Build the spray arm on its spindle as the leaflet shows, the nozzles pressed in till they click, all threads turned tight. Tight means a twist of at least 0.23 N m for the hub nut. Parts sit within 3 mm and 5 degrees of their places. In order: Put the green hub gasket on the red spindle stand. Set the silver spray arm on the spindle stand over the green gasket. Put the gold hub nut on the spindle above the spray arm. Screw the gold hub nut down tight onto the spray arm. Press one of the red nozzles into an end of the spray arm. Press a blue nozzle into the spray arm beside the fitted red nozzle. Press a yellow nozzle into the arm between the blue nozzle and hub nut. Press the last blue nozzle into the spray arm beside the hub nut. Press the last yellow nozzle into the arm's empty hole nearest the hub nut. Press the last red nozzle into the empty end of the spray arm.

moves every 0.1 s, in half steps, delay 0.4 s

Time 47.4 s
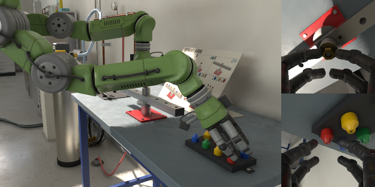C514 R563569391562577483527500596035t518475646i518525646m482526647r482474647e447524405 L503553493500600500495500400019t518518631i518483630m482488628r482511628e425493494

L512498489500388500500i500501500m500497502
L513498493500388500500
L513498498502388499500
L514498502502388499500m500499500
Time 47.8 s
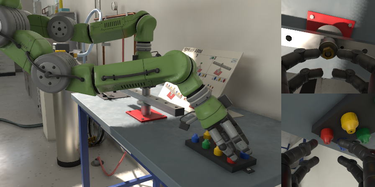C514 R563569391562577483527500596035t518475646i518525646m482526647r482474647e447524405 L504553490499600500571500429023t518520631i518480630m482484629r482516629e426496492

L514498505500388500500
L513498508500388500500
L511498512500388500500
L509498513500388497500
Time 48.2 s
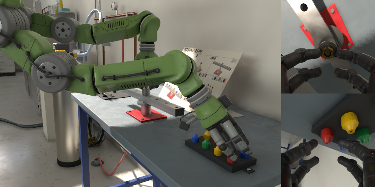C514 R563569391562577483527500596035t518475646i518525646m482526647r482474647e447524405 L507553489500600500600500506022t518520631i518481630m482482630r482518630e430497491

L506498515502388499500
L500498517500388500500
L498498518500388500500
L494498519500390500500
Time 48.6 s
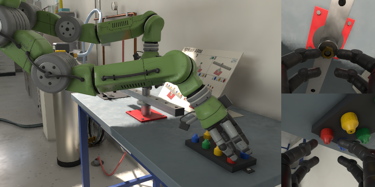C514 R563569391562577483527500596035t518475646i518525646m482526647r482474647e447524405 L511553491499600500562501578022t518520631i518481630m482481630r482518630e434496492

L490498517500390500500
L487498517500388500500
L485498513500388500500
L483498510500388500500
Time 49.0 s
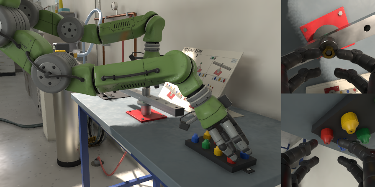C514 R563569391562577483527500596035t518475646i518525646m482526647r482474647e447524405 L512553494499600500483500599022t518520631i518481630m482481630r482518630e435497493

L479500508500388500500
L479498505500388500500
L478498501501388502500
L480498497500390500500
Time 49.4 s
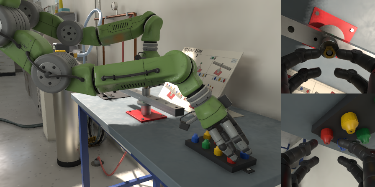C514 R563569391562577483527500596035t518475646i518525646m482526647r482474647e447524405 L510553497500600499415500553022t518520631i518481630m482481630r482518630e433500495

L483500493500396500500
L484498492500408500500
L489498495500444500500
hold
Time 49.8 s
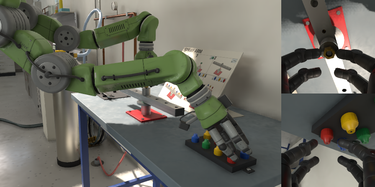C514 R563569391562577483527500596035t518475646i518525646m482526647r482474647e447524405 L506553498500600500404500472022t518520631i518481630m482481630r482518630e430505495

hold
L498498501500500500500
hold
hold
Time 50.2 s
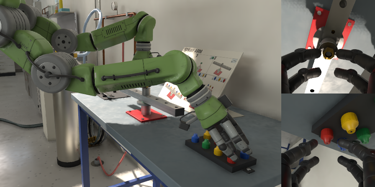C514 R563569391562577483527500596035t518475646i518525646m482526647r482474647e447524405 L504553496500600500432500426022t518520631i518481630m482481630r482518630e428508495

L496498501500502500500t500497500i500503500m500503500r500498500
L497498502500506500500t500494500i500505500m500505500r500495500
L500498503500510500500
L500498503500516500500t500496500i500504500m500504500r500496500
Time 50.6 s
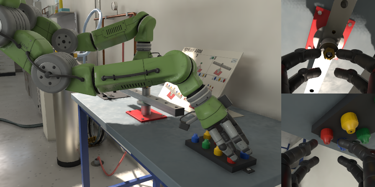C514 R563569391562577483527500596035t518475646i518525646m482526647r482474647e447524405 L504553496500600500433500426022t518520631i518481630m482481630r482518630e428508495

L502498506500534500500t500496496i500507496m500507496r500493496
L505498506500556500500t500488492i500519488m500517489r500483489
L509498509500582500500t500482487i500526480m500524482r500477482
L513496508499604498500t500485489i500522484m500516489r500484489
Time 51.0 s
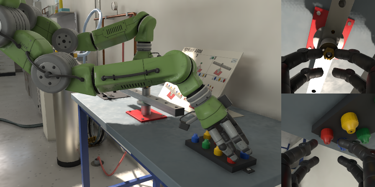C514 R563569391562577483527500596035t518475646i518525646m482526647r482474647e447524405 L504553496500600500428500430015t518516631i518485631m482485630r482514630e428507495

L515496504499612498500t500484491i500521488m500513493r500487493
L516496501499614498500t500487493i500517491m500510496r500490496
L515494497499614498500t500489494i500515493m500508497r500493497
L515496494499614498500t500491495i500512494m500504498r500496498
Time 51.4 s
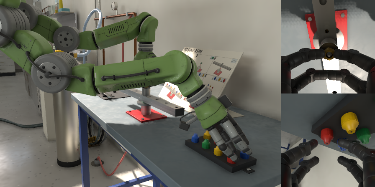C514 R563569391562577483527500596035t518475646i518525646m482526647r482474647e447524405 L506554498499600500404499473010t518514630i518488629m482494625r482506625e430505495

L513498491499614498500t500494497i500509496m500501500r500499500
L509496489500614497500t500495497i500506497m500499500r500501501
L507498485502614499500t500496498i500505498m500498501r500503502
L503498483500614500500t500497498i500504498m500497501
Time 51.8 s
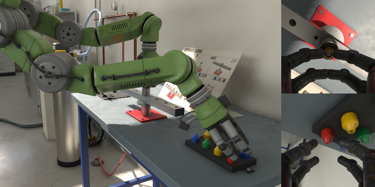C514 R563569391562577483527500596035t518475646i518525646m482526647r482474647e447524405 L510554497499600500417500555011t518514631i518487630m482494627r482506626e433501495

L497498482500614500500t500498499m500497502r500503502
L494498485499614498500i500503498r500503501
L489498485500614500500m500498501r500503501
L485498486500614500500t500499500i500504499
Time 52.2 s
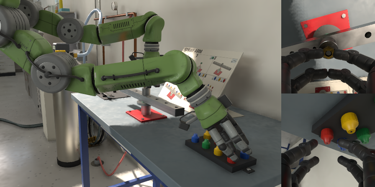C514 R563569391562577483527500596035t518475646i518525646m482526647r482474647e447524405 L512554494500600500487500599012t518514631i518486631m482492628r482508628e434498494

L482500488500616500500t500498500i500507498m500500499r500499500
L481500491500614500500t501497498i500509496m500503498r500497498
L480500497500614500500t501496498i500510495m500504498r500496498
L480500502500614500500m500503499
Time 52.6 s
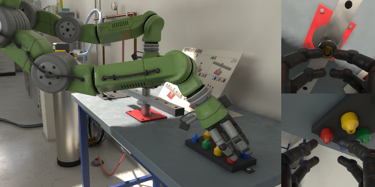C514 R563569391562577483527500596035t518475646i518525646m482526647r482474647e447524405 L511553490500600500566500575014t518514631i518484631m482490629r482511629e434497492

L479498505500616500500i500509496
L481498508500616500500
L484500512500614500500t499498499i500507497m500499501r500501501
L486500515500614500500m500498501r500502501
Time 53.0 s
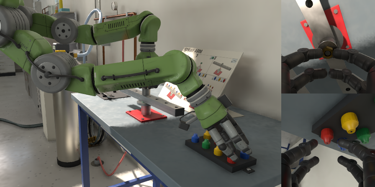C514 R563569391562577483527500596035t518475646i518525646m482526647r482474647e447524405 L507553489500600500600500499013t519514630i518485631m482492628r482508628e430498491

L490498517500614500500t500499499i500506497m500497501
L493498517501614502500i500505498m500497501r500503501
L496500518501614502500t500499499
L498498518498614501500t500497499i500506497m500501500r500500501
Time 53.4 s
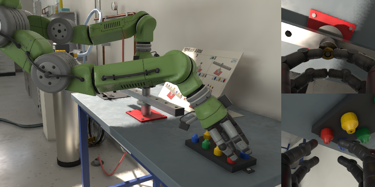C514 R563569391562577483527500596035t518475646i518525646m482526647r482474647e447524405 L504554490501600500564500423013t518514631i518485631m482492628r482508628e427498492

L502498516498604501500t500496498i500508496m500503499r500497499
L504498512500588500500t500494498i500509496m500505498r500495498
Re503502500 L501498509500552500500e505472504
Re503504500 L498498504500518500500t500495498i500507496m500501499r500499499e504478502
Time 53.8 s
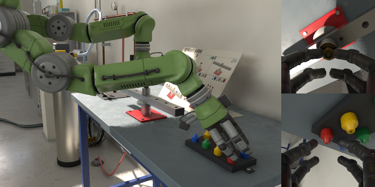C514 R563569391562577483527500596035t518475646i518525646m482526647r482474647e447524405 L503554494500600500484500401013t518515631i518486631m482489629r482511629e425495493

Lt500496498i500505497m500499500r500501500
Lt500497498i500504498m500497501r500503501
Lt500498499m500497502
Li500503499m500497502r500503502
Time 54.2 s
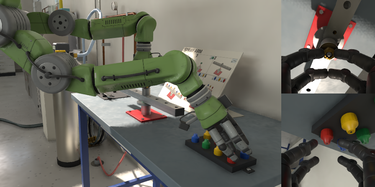C514 R563569391562577483527500596035t518475646i518525646m482526647r482474647e447524405 L504554496500600500437499423012t518515631i518487630m482493628r482507628e426491495

Li500504498r500502501
L497500502t500497499r500501500
hold
hold
L496498501500492500500i500503499
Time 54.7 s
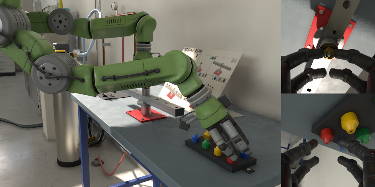C514 R563569391562577483527500596035t518475646i518525646m482526647r482474647e447525405 L504554496500600500437500423013t518515631i518486631m482490630r482511629e426490495

L494498499500480500500t500499500i500501500
L494500495500452500500t500501500i500499500
L493500490500422500500t500502500i500499500m500498500r500502500
L492500486500402500500t500502499i500498499m500497500r500503500
L495498484502392499500t500502499i500497500m500496500r500504500
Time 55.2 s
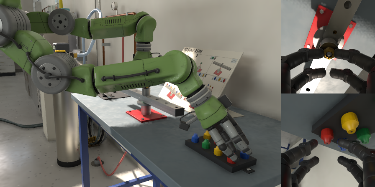C514 R563569391562577483527500596035t518475646i518525646m482526647r482474647e447525405 L504553496499600500440500420013t518516631i518486631m482489630r482511629e426490495

L500498483502388499500t500503499i500495500m500496500r500504500
L503498483500388500500
L505498486500388500500t500501500i500498500m500496500r500503501
L509498489500388500500t500499500m500497501r500503501
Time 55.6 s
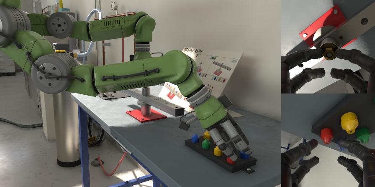C514 R563569391562577483527500596035t518475646i518525646m482526647r482474647e447525405 L503554494500600500496500400018t518518631i518484631m482487630r482513629e426493494

L512498489499388498500m500497501
L513498493500388500500r500502501
L512498496500390500500t500499500
L514498499502390499500
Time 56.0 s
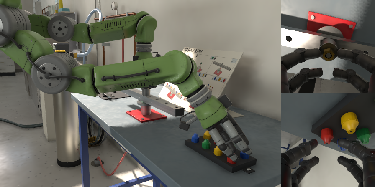C514 R563569391562577483527500596035t518475646i518525646m482526647r482474647e447525405 L504554490500600500572500431024t518521631i518480631m482483630r482516629e427496492

L514498505502388499500
L511498509500388500500
L511498512499388498500
L508498514500388500500
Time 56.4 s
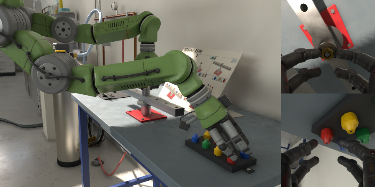C514 R563569391562577483527500596035t518475646i518525646m482526647r482474647e447525405 L508554489499600500600501507023t518519631i518480631m482481631r482518630e430497491

L505498516500388500500
L501498519502388499500
L498498518502388499500
L495498516500390500500
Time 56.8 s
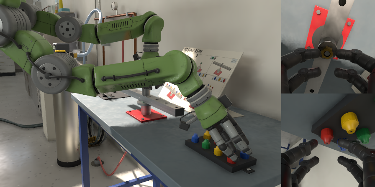C514 R563569391562577483527500596035t518475646i518525646m482526647r482474647e447525405 L511554491500600500561500579022t518519631i518480631m482481631r482519630e433497492

L490498517500390500500
L487498517500388500500
L485498513500388500500
L483498510500388500500
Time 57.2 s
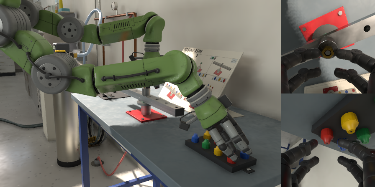C514 R563569391562577483527500596035t518475646i518525646m482526647r482474647e447525405 L512554494500600500481500598022t518519631i518480631m482481631r482519630e435497494

L479500508500388500500
L478498504500388500500
L478498501500390500500
L480498497500390500500
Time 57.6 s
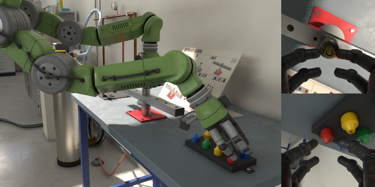C514 R563569391562577483527500596035t518475646i518525646m482526647r482474647e447525405 L510554497500600500414500552022t518519631i518480631m482481631r482519630e433500495

L481500494500394500500
L487498492500408500500
L491498494501444502500
hold
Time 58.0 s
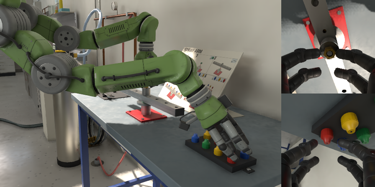C514 R563569391562577483527500596035t518475646i518525646m482526647r482474647e447525405 L506554498500600500404500471022t518519631i518480631m482481631r482519630e430505496

L496498501500498500500
hold
Lt500497500i500503500m500503500r500497500
L497498502500502500500t500495500i500505500m500505500r500495500
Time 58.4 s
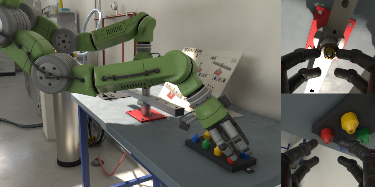C514 R563569391562577483527500596035t518475646i518525646m482526647r482474647e447525405 L504554496500600500434500425022t518519631i518480631m482481631r482519630e428507495

L496498501500504500500t500495500i500505500m500505500
L497498502500508500500t500501500i500502500m500502500r500498500
L500498503500516500500t500496497i500507496m500506496r500494496
L502498506500536500500t500489492i500517489m500516489r500484489
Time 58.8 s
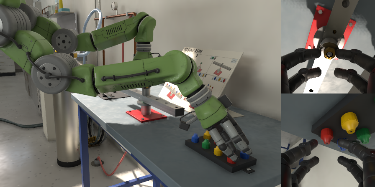C514 R563569391562577483527500596035t518475646i518525646m482526647r482474647e447525405 L504554497500600500434500425020t518518631i518482631m482482631r482517631e428507495

L505498506499558498500t500482487i500525481m500524482r500476482
L509498509499584498500t500484489i500523484m500518488r500482488
L512496506499604498500t500484491i500522486m500515492r500485492
L515494504500612500500t500486493i500519489m500513494r500488494
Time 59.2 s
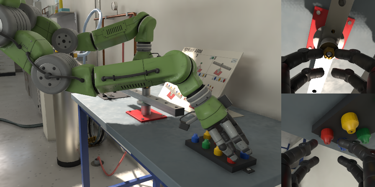C514 R563569391562577483527500596035t518475646i518525646m482526647r482474647e447525405 L504554497499600500426500432014t519516630i518486630m482488629r482512629e428507495

L516496501500612500500t500488494i500517491m500510495r500490495
L515496497499614498500t499490495i500513493m500507496r500494497
L513496493499614498500t499493497i500510496m500503499r500497499
L510498490499614498500t500495498i500507497m500501500r500500501
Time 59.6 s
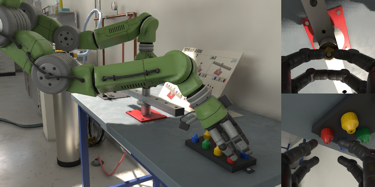C514 R563569391562577483527500596035t518475646i518525646m482526647r482474647e447525405 L507554498500600500400500493010t519514630i518487629m482494626r482506626e430505495

L509498489499614498500t500496498i500505498m500498501r500502501
L505498486500614500500t500497498i500504498m500497501r500503501
L501498484500614500500t500498499i500503499m500497502r500503502
L498498484499614498500m500497502r500503502
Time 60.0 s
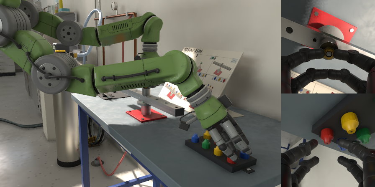C514 R563569391562577483527500596035t518475646i518525646m482526647r482474647e447525405 L510554496500600500429500570012t518515631i518487630m482494627r482506627e433500495

L494500485499614498500m500497501
L489500485500614500500t500499500i500504499r500502501
L485500486500614500500i500504498m500499500r500501500
L483500490500614500500t500498499i500507497m500502499r500499499
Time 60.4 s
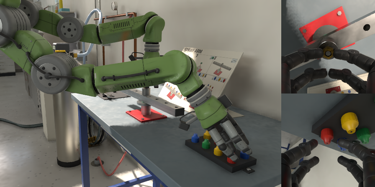C514 R563569391562577483527500596035t518475646i518525646m482526647r482474647e447525405 L512554493500600500507500600013t518515631i518485631m482491629r482509629e435497493

L481500494500616500500t500497498i500509495m500503498r500497498
L479500498500616500500t500496498i500510495m500504498r500496498
L478500501500614500500
L479500505500614500500m500502499
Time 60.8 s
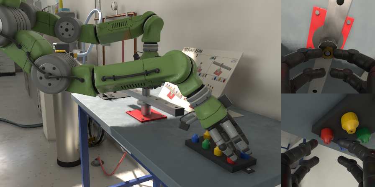C514 R563569391562577483527500596035t518475646i518525646m482526647r482474647e447525405 L510554490500600500580500561014t519515631i518484631m482489629r482511630e433497492

L481500508500614500500i500508496
L484500512500614500500
L483500514498616501500t500498499i500507497m500499501r500501501
Re503502500 L487498517498616501500i500505498m500498501r500502501e493480507
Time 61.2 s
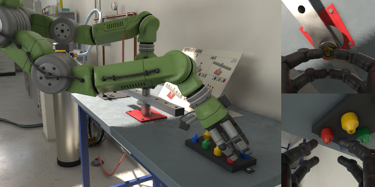C514 R563569391562577483527500596035t518475646i518525646m482526647r482474647e447525405 L506554489500600500598500479012t519514630i518485631m482492628r482507628e429498491

L491500519500614500500t500498499i500504498m500497501r500503501
L494500519500614500500t500499499m500497501
L498500518500612500500r500502501
L500500517500604500500t500496499i500506498m500501500r500499500
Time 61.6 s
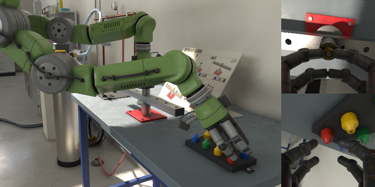C514 R563569391562577483527500596035t518475646i518525646m482526647r482474647e447525405 L503554491500600500547500412013t519515631i518486630m482492628r482508628e426498492

L502498513500588500500t500494497i500508496m500504498r500496498
L501498509500552500500t500493497i500510495m500506497r500494497
L498498504500518500500i500509496
Lt500494497i500508496m500502499r500499499
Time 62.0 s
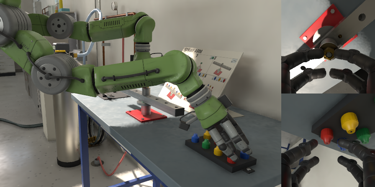C514 R563569391562577483527500596035t518475646i518525646m482526647r482474647e447525405 L503554495500600500466500406013t519516631i518486630m482489629r482510629e425494494

Lt500495498i500506497m500500501r500501501
L497500502500498500500t500497499i500504498m500499501
L496500501500492500500t500499499i500502499m500499500r500499500
L494500499500480500500t500501500i500499500m500500499r500499499
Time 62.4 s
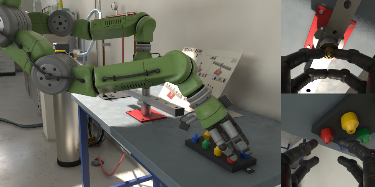C514 R563569391562577483527500596035t518475646i518525646m482526647r482474647e447525405 L504554496500600500437500422012t519515631i518487630m482493627r482507627e426491495

L494500495500450500500t500501500i500499500m500499499r500501499
L492498489500420500500t500502500i500498500m500498500r500502500
L494498485500400500500t500502500i500497500m500497500r500503500
L497500482500388500500t500505500i500495500m500493501r500507501
L500500483500384500500m500492502r500508502
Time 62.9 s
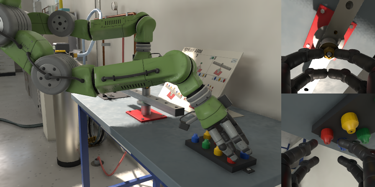C514 R563569391562577483527500596035t518475646i518525646m482526647r482474647e447525405 L503554496500600500443500418014t519516631i518486631m482492628r482507628e426492495

L503498483500384500500t500503500i500498500m500493502r500508502
L507498485500384500500m500495502r500505502
L511498487500382500500t500499500
L513498491500382500500t500498500r500502501
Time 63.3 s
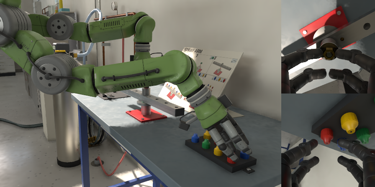C514 R563569391562577483527500596035t518475646i518525646m482526647r482474647e447525405 L503554493500600500510500401020t519519631i518483631m482489627r482510628e425495493

L514498495500384500500m500499501
L514498499502384499500t500498500
L514498502502382499500
L515498507500382500500
